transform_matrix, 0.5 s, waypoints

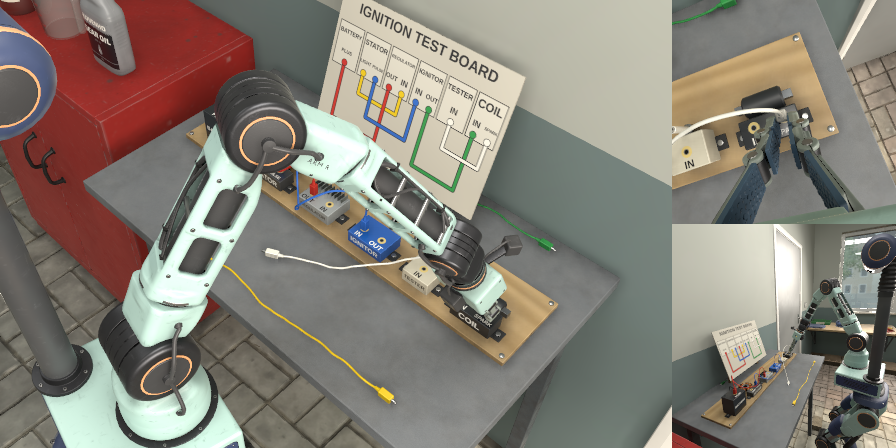R 562 -108 78, 44 5 -90, 13 -99 1, 12. Base. Camera -77 -603 1123, 38 56 -74, 83 -55 0
matrix: 0.889 0.127 0.439 0.562 0.116 -0.992 0.052 -0.108 0.442 0.005 -0.897 0.078; gripper: 0.012
base: 0.000 0.000 0.000

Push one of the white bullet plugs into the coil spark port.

matrix: 0.891 0.126 0.435 0.562 0.115 -0.992 0.052 -0.108 0.438 0.004 -0.899 0.060; gripper: 0.000
